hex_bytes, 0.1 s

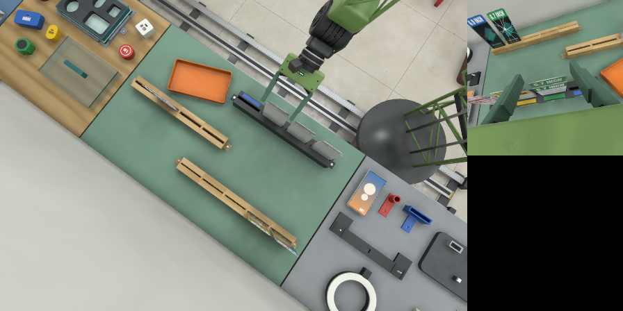R 130 741 241, -47 58 -66, -81 0 58, 88. Base. Camera 1722, 0 99 13, 100 0 0

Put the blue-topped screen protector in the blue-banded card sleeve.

8B17838347FD7E17FE31D800800800
